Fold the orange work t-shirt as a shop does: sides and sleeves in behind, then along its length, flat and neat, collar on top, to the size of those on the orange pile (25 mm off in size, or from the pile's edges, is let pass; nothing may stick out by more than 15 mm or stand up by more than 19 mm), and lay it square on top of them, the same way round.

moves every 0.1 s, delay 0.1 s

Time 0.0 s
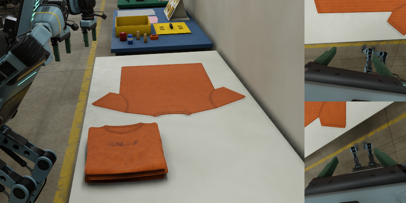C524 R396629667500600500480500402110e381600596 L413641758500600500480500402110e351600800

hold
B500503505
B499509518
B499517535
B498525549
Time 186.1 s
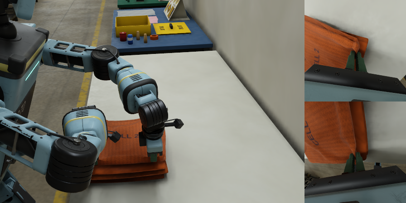C524 R447675519499593536509536407007e454612423 L496676523498593536509536407007e457604567

R500504496 L500504496
R500502497499500500500 L500503497
L500502498
hold
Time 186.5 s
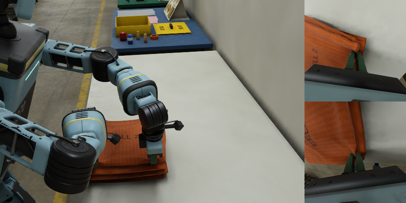C524 R447676518499594534509534406007e453613423 L496677522498594535509535407008e457605566

hold
R500501499
R500500499499500500512 L500500499498500500513
R500498498497500500500 L500498498496500499500
R501497497495500499500 L501498496495500499500
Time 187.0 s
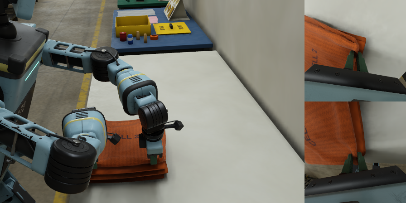C524 R447676517498594533508533406019e453613423 L496677522498594533509533406018e457605566

R501498495494500499500 L501498495494500500500
R501499494494500500500 L501499494494500500500
R501499493494500500500 L501499494494500499500
R501500493494500500500 L501499493493500499500
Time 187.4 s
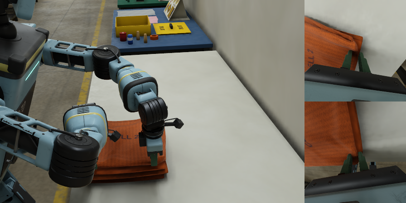C524 R448675515499597525508525404019e455611425 L497676519499597525509525404021e458605569

R501500493494500499500 L501499493493500500500
R501499492493500499500 L501500492493500500500
R501498491492500499500 L501499490493500500500e501498505
R502499490492500500500e505490507 L502498490492500499500e501497505
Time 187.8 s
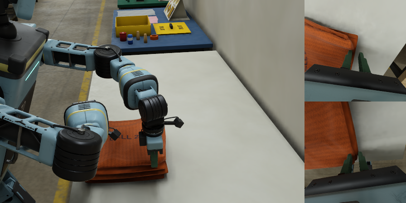C524 R448675511500599516509515402019e456609427 L497676516499599515509515402021e459605572

R502499489492500500500 L502498490492500499500
R501493491493500499500 L501492492493500499500
R500483494495500499500 L500484494495500500500
R500476500 L500476499
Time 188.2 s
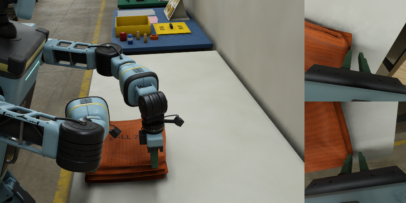C524 R448673507500600505509505400019e458605430 L497673512500600505509505400021e459604575

R499478506 L499478506
R499481510 L499480510
R500482510 L499481511
R499481510 L499480510
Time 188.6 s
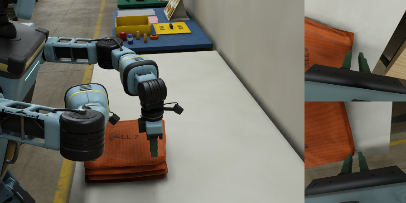C524 R448663510500600504509504400019e460599432 L497664514500600504509504400021e460599579

R498481510 L499481510
R499485508 L499485508e501488509
R500493504e501492506
R500499501 L500499501
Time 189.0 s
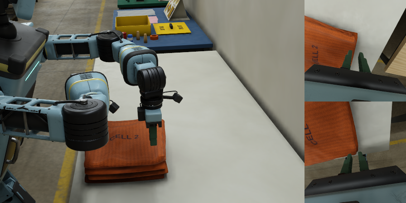C524 R448656514500600504509504400019e461595436 L497657518500600503509503400021e461594584

hold
hold
hold
hold
B500504500
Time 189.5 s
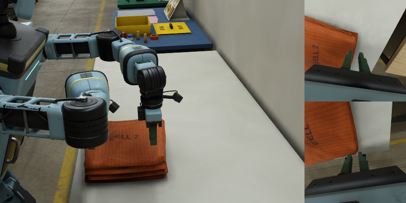C524 R448656514500600504509504400019e461594436 L497657518500600504509504400021e461594584

B499510500
B498517500
B498524500
R499500502499500500500 B497529500
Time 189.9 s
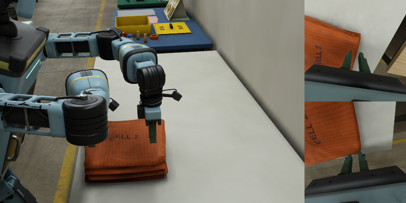C524 R447656519500600504509504400019e461594440 L496657523500600504509504400021e460594588

R500500501 B497532500
B497533500
B497533500
B497531500
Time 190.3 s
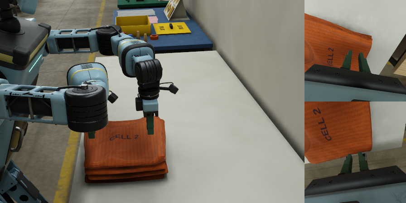C524 R445656533500600503509503400019e459594454 L494657537500600504509504400021e458594601

B498528500
B498523500
B498517500
B499510500
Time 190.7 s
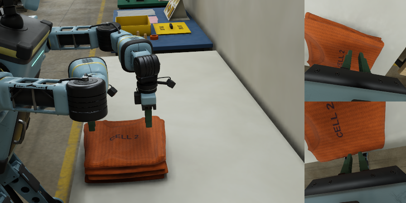C524 R444656544500600503509503400019e457594466 L493657549500600503509503400021e457594613

hold
hold
R495503505500500500510 L505503506500500500509 B500500500
R489505514500500500524 L510505515500500500523
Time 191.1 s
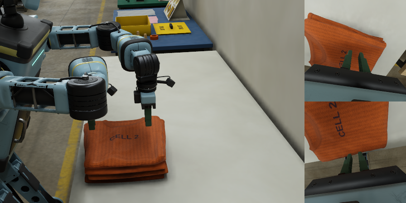C524 R443656546500600503508503400020e457594469 L493657550500600504509504400022e456594616

R484506521499500500500 L514507524499500500500
R482507523499500500519 L517507526499501500517
R480509525 L519508527499501500500
R479509527499500500519 L521510529499501499519
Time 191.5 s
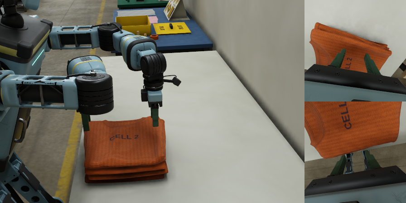C524 R437659555500600502509502400059e460596479 L499660560499600503508503400060e457596621

R478509528 L521510532
R477510528499500500517 L521510532499500500517e498504514
R478509526 L519509529499501500500e499503511
R481508524500500501510e497505533 L517508526499501500510
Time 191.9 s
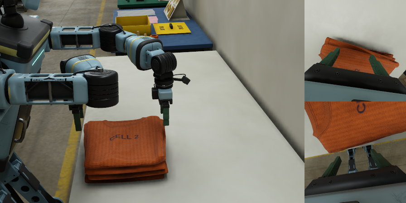C524 R428663567500600500509500400090e462599497 L508664573500600501507501400091e457598628

R484507520 L515507522
R487505516500500500500 L512506517
R493503509 L507504510
L503500504500500499500
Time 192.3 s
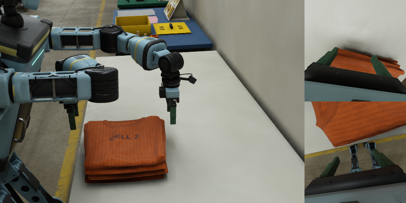C524 R421666576500600500509500400100e461601509 L514667582499600500506501400101e456600631

hold
L500500499
hold
hold
R500507500 L499506500
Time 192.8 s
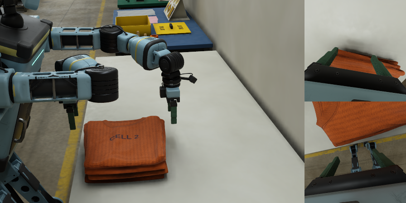C524 R421666576500600500509500400100e461602510 L515667582500600500506500400101e456600631

R501513500 L498513500
R502518500 L498519500
R502521500 L499521500
R502523500 L498523499
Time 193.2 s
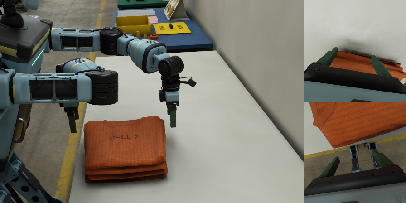C524 R422671576500600500509500400100e460605510 L514672582500600500506500400101e456603631

R502522500 L498522499
R502519500 L498519500
R502515500 L498515500
R502507501 L497508500
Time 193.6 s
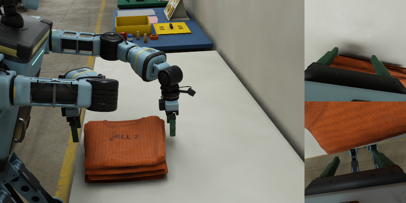C524 R423680576500600500509500400100e460610510 L513681582500600500506500400101e456608630

R504501500 L496502500
R505498500 L496498500
R505498500 L495497500
R504498501 L495498500
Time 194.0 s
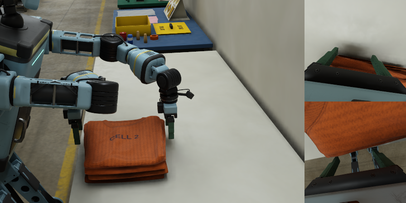C524 R424682576500600500509500400100e460611509 L512683582500600500506500400101e455609631

R504498501e501495500 L495498500e500495504
R505498500 L496498500
R505498500 L496497499
R504498500 L495498499
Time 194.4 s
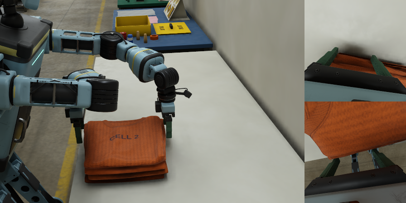C524 R426681576500600500509500400100e460609509 L510682582500600500506500400101e455608633

R505498500 L495498500
R505498500 L495498500
R505498500 L495498499
R505498501 L495498499
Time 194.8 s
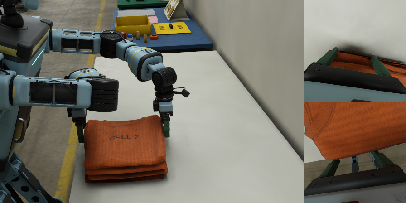C524 R428680576500600500509500400100e460609508 L508681582500600500506500400101e455607635

R504498501 L496498500
hold
L499500500
hold
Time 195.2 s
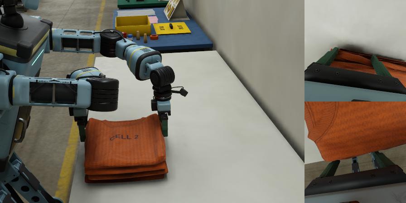C524 R430679576500600500509500400100e460608507 L506680582500600500506500400101e455606636

hold
R495498499 L505499501500500501497
R490497499 L510497501499500500496
R489497499 L512496501
R488497499 L512497501500500500503
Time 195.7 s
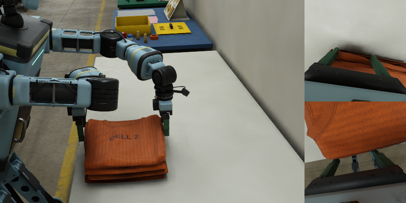C524 R428679576500600500509500400100e460608508 L508680582500600500506500400097e455607635

R488496499 L513497500
R488495499 L513496500
R489491499 L511491500
R491488500 L508487501
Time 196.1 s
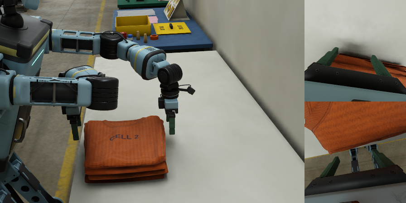C524 R423677576500600500508500400100e460608510 L514678582500600500506500400100e456607630

R495491500 L504490501
hold
hold
hold
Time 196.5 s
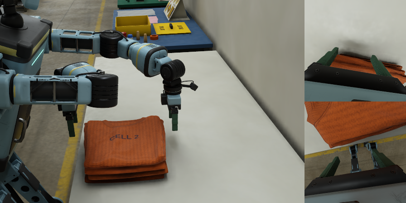C524 R420674575500600500509500400100e460607511 L516675582500600500506500400100e456605629

L501497505497500499497
L502495510493500499491
L502493515491500499500
L501494517489500499493e496498529
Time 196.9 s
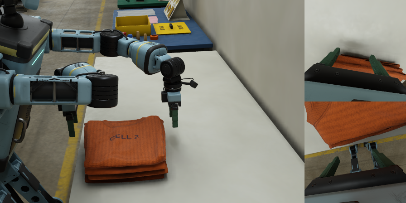C524 R420674575500600500509500400100e460607511 L516673585501600494506494400091e456605633

L501493518488501499500e493500532
Re500496501 L500493518487501499493e490504532
L498493518486500499500
L497494518485500499491
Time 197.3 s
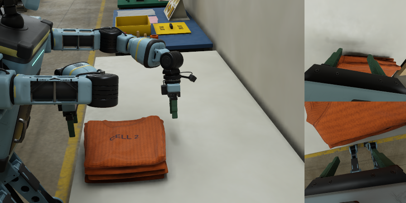C524 R420674575500600500509500400100e460606511 L516670592501597475505475403077e453606647

L495497517484501499500
R500500500 L494496516484501499492
L493496514484500499500
L492497511484500499492
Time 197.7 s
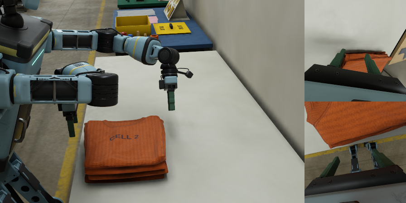C524 R420674575500600500509500400100e460606511 L514669599502589454504454412060e447610660

L489499510484500499500
L487501510484500499493
L486502510485500498500
L486502509487500499495e481512518
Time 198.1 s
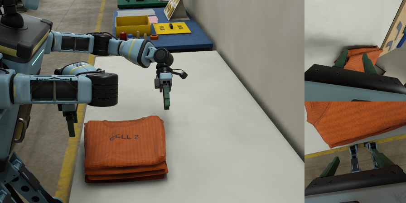C524 R420674575500600500509500400100e460606511 L509668604503575434503434425045e439617670

L486502506488500499500e483510515
L486503504489500499495
L487504504490500499500
L489504503491500500500
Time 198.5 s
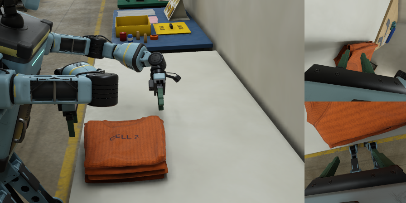C524 R420674575500600500509500400100e460606511 L503670607504563422503422438035e431622677

L493503502
hold
hold
hold
L499501498497502500500
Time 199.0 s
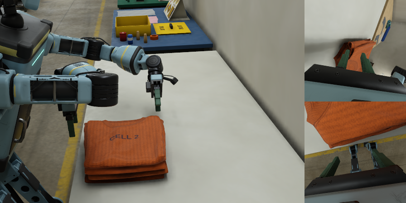C524 R420674575500600500509500400100e460606511 L501670607504558418503418442035e428625679

L498502496494504500500
L497504494491506500500
L497504493490507500500
L496504492490507500500
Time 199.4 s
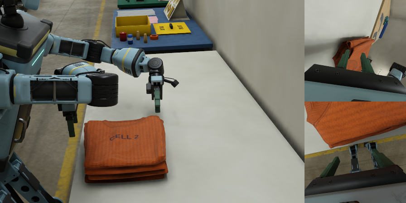C524 R420674575500600500509500400100e460606511 L500671606499551414500414449035e429628677

L496504493490507500500
L496504494491506500500
L497503495492504500500
L499501497
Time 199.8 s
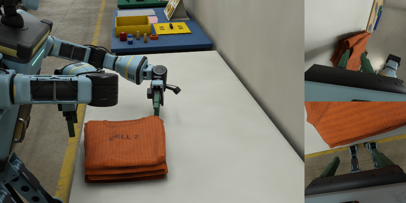C524 R420674575500600500509500400100e460606511 L498673603490538408496407462035e431633670

L500501499499501500500
hold
hold
hold
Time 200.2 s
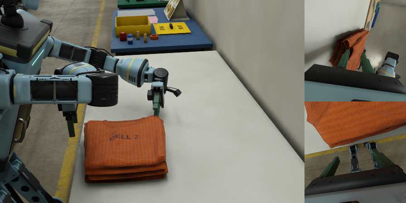C524 R420674575500600500509500400100e460606511 L498673602488534407496406466035e432635669

hold
hold
L500501501
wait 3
L502499498
L504499497
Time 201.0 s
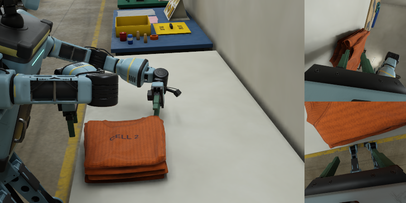C524 R420674575500600500509500400100e460606511 L498674602488534407496406466035e432635669

L504499497
L503499497
L502499496
L501500496
